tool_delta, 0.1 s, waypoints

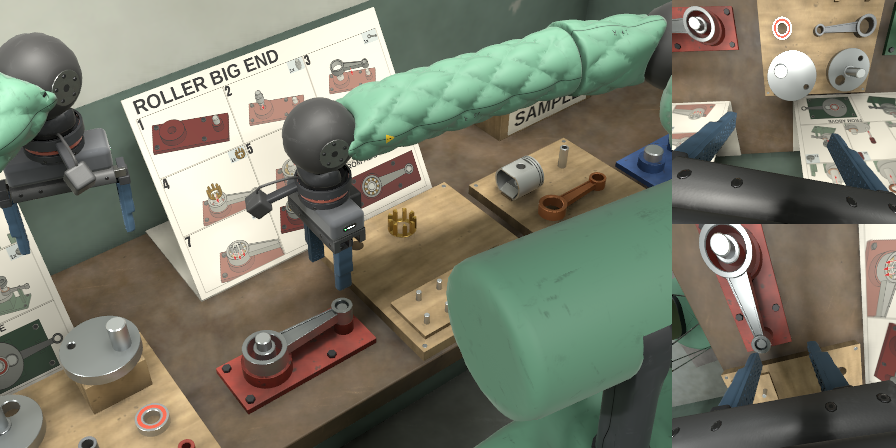R -49 794 839, 0 100 0, -54 0 84, 56. L -338 660 773, -5 100 0, -94 -5 -33, 110. Camera 1743, -3 65 76, 100 5 0

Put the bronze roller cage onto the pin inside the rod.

R437527505500500497500 L501501500502501501500
